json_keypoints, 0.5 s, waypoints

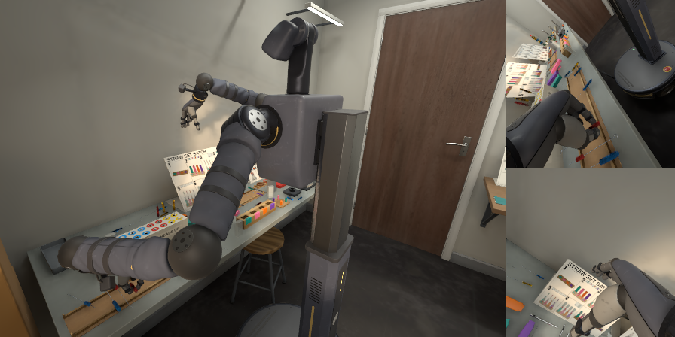R 586 38 439, 0 0 -100, 100 0 0, 96, tips 15 -12 123, 21 106 124, 4 106 125, -13 107 122, -28 104 102. L 257 501 57, 17 0 -99, -1 100 0, 0, tips 15 -36 125, 16 -57 126, 7 -44 71, -10 -40 64, -22 -39 58. Base. Camera -343 685 603, 61 -73 -32, -76 -65 1
{"right": {"points": [586.1, 37.7, 558.6, 528.1, 37.7, 438.6, 644.1, 37.7, 438.6], "thumb": [14.9, -12.0, 123.1], "index": [21.1, 105.6, 124.2], "middle": [3.9, 106.3, 125.3], "ring": [-12.6, 106.7, 121.6], "little": [-28.2, 104.3, 102.2]}, "left": {"points": [236.1, 500.3, 175.3, 256.7, 510.8, 57.1, 256.9, 490.8, 57.0], "thumb": [15.0, -36.1, 124.5], "index": [16.2, -57.2, 126.3], "middle": [6.6, -43.9, 71.5], "ring": [-10.3, -40.2, 63.7], "little": [-21.6, -39.0, 57.8]}, "base": [0.0, 0.0, 0.000]}

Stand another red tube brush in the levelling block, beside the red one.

{"right": {"points": [586.4, 37.9, 558.4, 528.4, 37.9, 438.4, 644.4, 37.9, 438.4]}, "left": {"points": [317.7, 486.9, 289.7, 296.4, 459.3, 174.5, 304.2, 441.4, 179.0], "thumb": [15.8, -39.4, 123.9], "index": [16.6, -53.5, 125.4], "middle": [6.6, -43.9, 71.8], "ring": [-10.0, -40.3, 64.1], "little": [-21.2, -38.9, 58.4]}}
